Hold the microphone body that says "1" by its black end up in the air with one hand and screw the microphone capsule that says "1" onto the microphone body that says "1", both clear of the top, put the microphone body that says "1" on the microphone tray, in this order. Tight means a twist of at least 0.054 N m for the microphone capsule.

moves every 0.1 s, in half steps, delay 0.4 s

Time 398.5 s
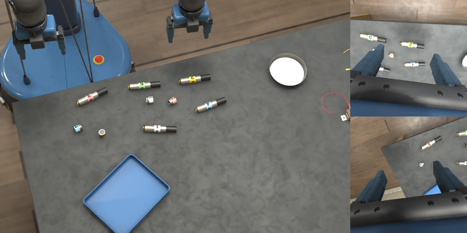C564 R424819448500600500599500517094e378784509 L521839477500600500599500517094e474793541

hold
B502501500
B506502499
B511505498
B517507498
B522509497
B526511497
B529513496
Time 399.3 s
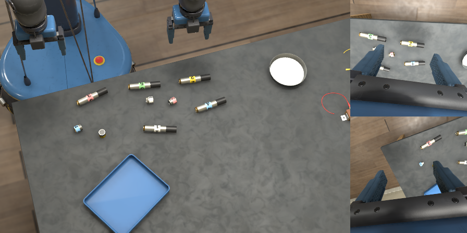C564 R424818447500600500599500516094e379784508 L522839476500600500599500517094e475793540

B531513496
B532513496
B531513496
B530512495
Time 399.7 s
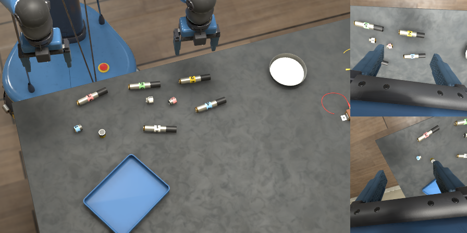C564 R430819435500600500599500515094e385784497 L528839463500600500599500516094e482793527

B528511496
B525510497
B520509497
B515507498
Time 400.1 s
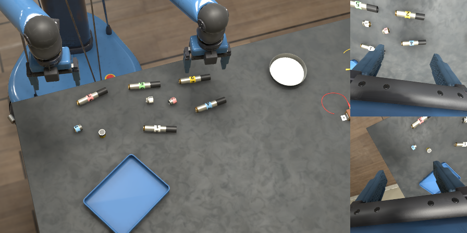C564 R436819423500600500599500514094e391784487 L534840450500600500599500514094e488793517

B510504499
L498496505
hold
hold
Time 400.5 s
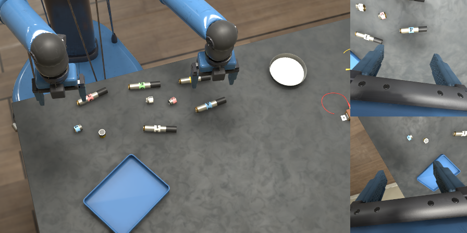C564 R440819413500600500599500513094e396784477 L538840439500600500599500513094e493793505

hold
hold
hold
R515508504500508496466 L496500495501510502466
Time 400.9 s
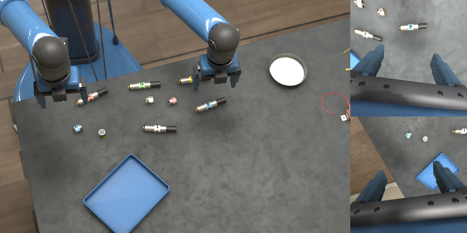C564 R441819412500600500599500513094e397784475 L539839438500600500599500513094e494793503

R529516512500518489500 L490498491499522503500
R538522518502524484500 L485496489498530505500
R544524522503528481500 L483496490498534505500
R547524523505532481500 L482496488498536505500
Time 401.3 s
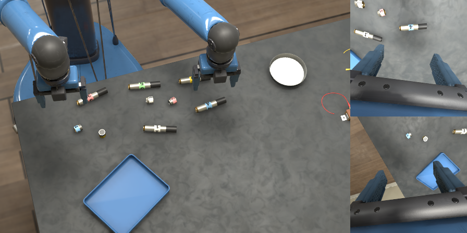C564 R441819412501600500599499512094e397784475 L539839438500600500599500512094e494793503

R547522523507532482500 L481498486498536505500
R545522524507530482500 L483498486498536505500
R543520525507530482500 L483496486498536505500
R541516526510530483500 L482496488498534505500
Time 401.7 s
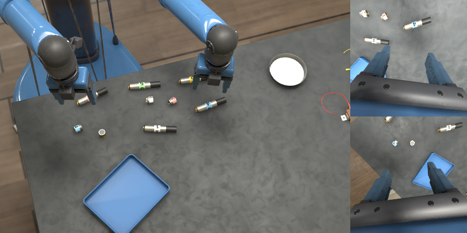C564 R451825417514599501598486489060e397786479 L535839435496600499599504485060e495792501

R540514527513530484500 L480496489496534506500
R540514527514530483500 L480496489496536506500
R538512527514528483500 L482494488495536504500
R535510526515528485500 L482496488495536504500
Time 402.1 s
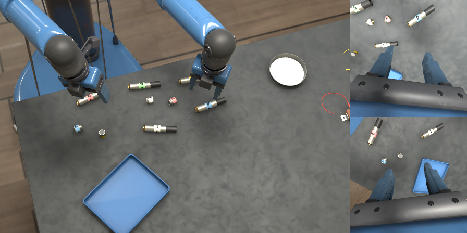C564 R461829422528596502590475465060e396788482 L531838432492600500591508458060e495792499

R535510526515528485500 L482496488496536506500
R533508527517528484500 L482496488496536506500
R531508526520528485500 L482494488493536505500
R531506526521528487500 L481494491493534505500
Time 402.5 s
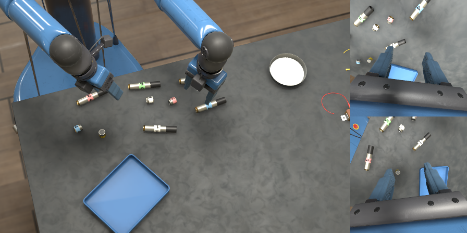C564 R470832428540592505577470443060e395790485 L527837429488599499575509435060e495791498

R531506526519528488500 L481494491493534505500
R528504525521528487500 L481496491494536507500
R525504524521526487500 L481496491494536507500
R525502524521526489500 L480494489493536505500
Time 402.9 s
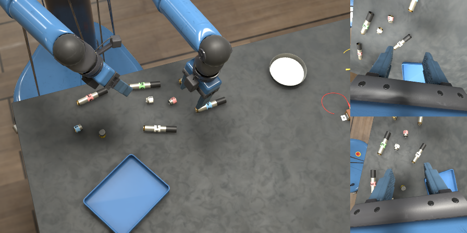C564 R476834433550586508561472426060e394791488 L523837427484599499557509418060e495790496

R525502524523526488500 L480494489493536505500
R523502523524524490500 L481494491493534505500
R520502522524524490500 L482494493492534506500
R517500519522522491500 L484494494493530505500
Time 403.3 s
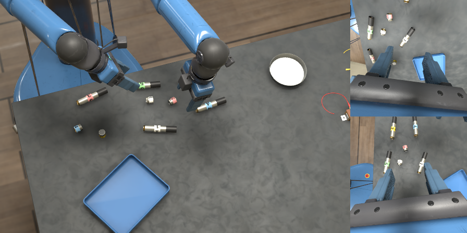C564 R482835439559580510542480411060e393792491 L519836425479598500532507405060e495790495

R513500516517518493500 L487496495495524504500
R508500509509510496500 L492498497496512502500
hold
L500500500500500500500
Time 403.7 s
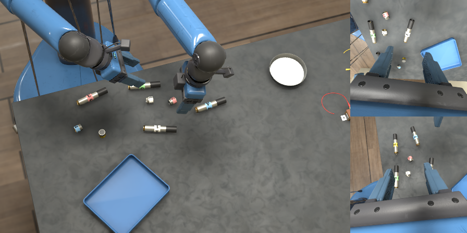C564 R487835444567573512523495403060e392793493 L515835422475597501505502400060e494789493

hold
hold
R498506501e500508500 L500506500e500508500
R498520501e500522500 L500520500e500522500
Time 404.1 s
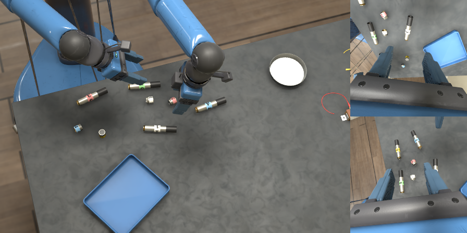C564 R489835445570571512516500401060e391794495 L514834422474597501497500400060e494789493

R500536500e500536500 L500534500e500536500
R500546500e500542500 L500546500e500542500
R500550500e500542500 L500552500e499542503
R500548500e500540500 L500548500e499540503
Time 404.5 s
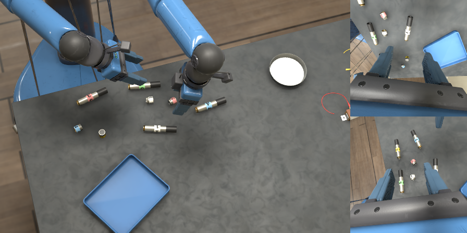C564 R489838445570571512516500401060e391796495 L514836422474597501497500400060e494791492

R500540500e502540499 L500540500e500540500
R501536502e500540500 L500536500e500540500
R501538502e500540500 L498538501e500540500
R500538500e500540500 L498538501e500540500
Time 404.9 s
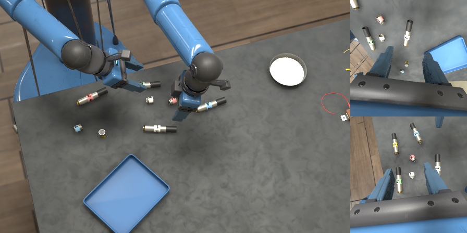C564 R489847445570571512516500401060e391803495 L514846422474597501497500400060e494798493

R500540500e500540500 L500540500e500540500
R500538500e500540500 L500538500e500540500
R500530500e500540500 L501530502e502540499
R498514501e500530500 L501514502e502528499
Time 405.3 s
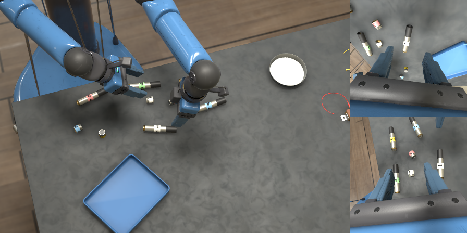C564 R489857445570571512516500401060e391814495 L513856422474597501497500400060e494809493

hold
R500500500
hold
hold
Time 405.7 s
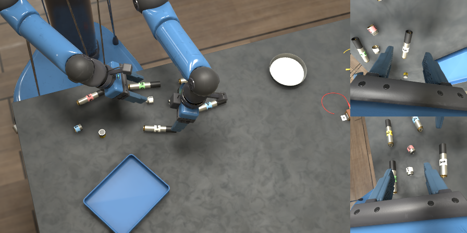C564 R489864445570571512516500401060e391822495 L514863422474597501498500400060e494817493

R506520504500500500480 L496522502500500500480
R516540506 L493546503
R523556508 L489566505
R525566509 L488576503498500501500
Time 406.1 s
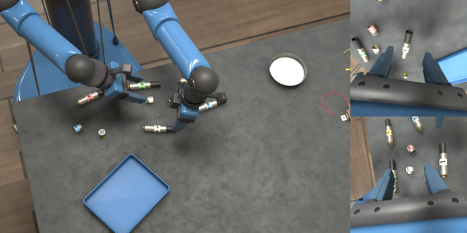C564 R489864445570571512516500401060e391822495 L514862422474597501498500400060e494817492

R522556506 L492566501
R515540504 L494546502
R510526502 L496530502
R505518502 L498520501
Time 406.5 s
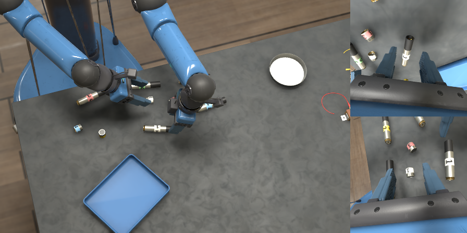C564 R493873447570571512517500401048e393821494 L512874422474597501497500400041e493818494

R503508501 L498510501
hold
hold
hold
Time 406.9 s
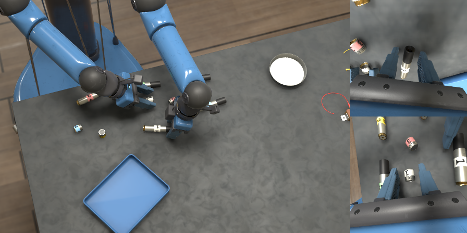C564 R496882447570571512516500401040e397820492 L511883423474596501497500400040e492818495

R500500500500500500460 L500500500500500500460
hold
R500498500
hold
hold
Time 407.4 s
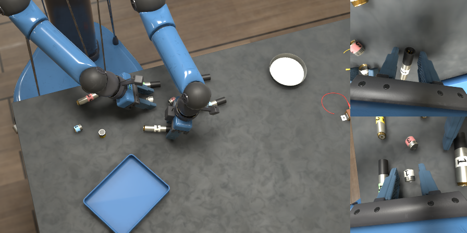C564 R496883447570571512516500401040e397819491 L510884423474597500497500400040e492818495

hold
R500486500 L500496500
R502462499500498500500 L500492500
R501448497494494496500 L500486500
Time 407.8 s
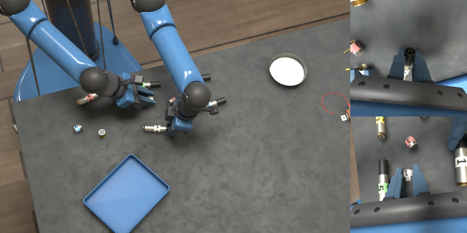C564 R496883447570571512516500401019e397819491 L510884423474597500497500400019e492818495

R498444496486486488500 L500480500
R495452493480482483500 L500476500
R496464491476482480500 L500470500
R496472491476482480500 L497466499499498503500
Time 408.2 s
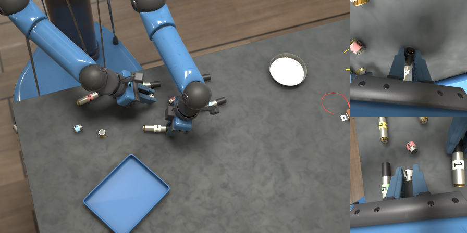C564 R497877447570570512518499402019e397820492 L511883423474597500497500400019e492818495

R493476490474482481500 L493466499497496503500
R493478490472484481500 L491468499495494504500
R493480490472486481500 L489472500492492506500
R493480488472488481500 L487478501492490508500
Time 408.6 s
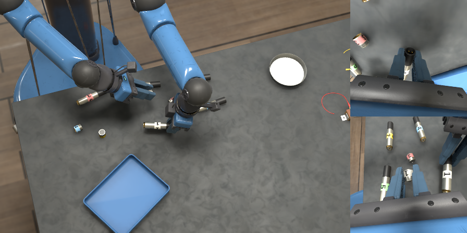C564 R496867445578562511530478407019e392822494 L510876422474596500498499400019e492819495

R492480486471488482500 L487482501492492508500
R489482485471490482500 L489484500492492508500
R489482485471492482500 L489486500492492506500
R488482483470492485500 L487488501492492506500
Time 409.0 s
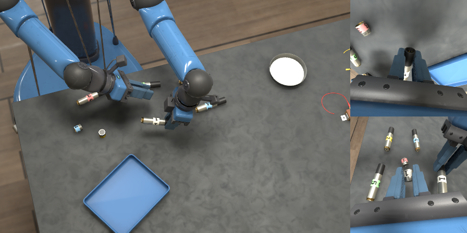C564 R494863443584553508535457417019e390823495 L509871422471595494503494400019e491820497

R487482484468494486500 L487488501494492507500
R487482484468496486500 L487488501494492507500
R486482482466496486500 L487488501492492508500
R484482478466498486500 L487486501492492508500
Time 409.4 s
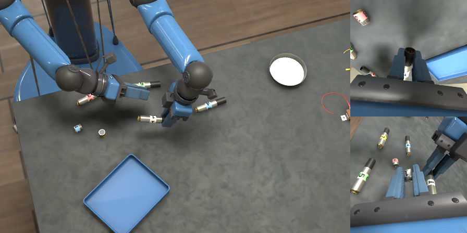C564 R492859439590543504534435432019e387824497 L506868422467593486510489401019e490821501

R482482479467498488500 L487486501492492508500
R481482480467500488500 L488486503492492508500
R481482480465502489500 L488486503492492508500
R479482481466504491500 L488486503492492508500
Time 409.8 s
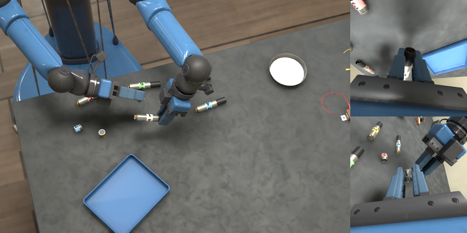C564 R489855435594533497528417452019e384825498 L503865422463590479517484403019e489823505

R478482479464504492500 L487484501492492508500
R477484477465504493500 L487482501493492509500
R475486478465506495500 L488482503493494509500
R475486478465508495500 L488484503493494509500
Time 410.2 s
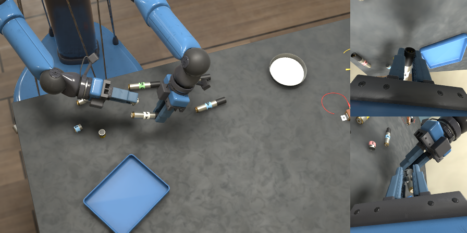C564 R485851431597523489520405476019e381825500 L501862423459587472524480405019e487824509

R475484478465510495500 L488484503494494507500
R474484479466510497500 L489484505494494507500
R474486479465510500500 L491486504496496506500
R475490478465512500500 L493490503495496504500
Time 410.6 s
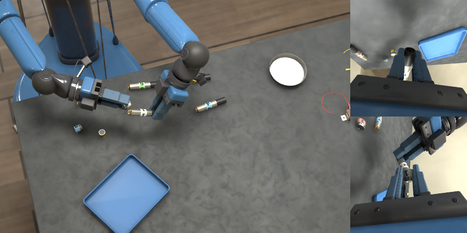C564 R479847425597514479515401505019e378826503 L498858423455582464531477408019e486825513

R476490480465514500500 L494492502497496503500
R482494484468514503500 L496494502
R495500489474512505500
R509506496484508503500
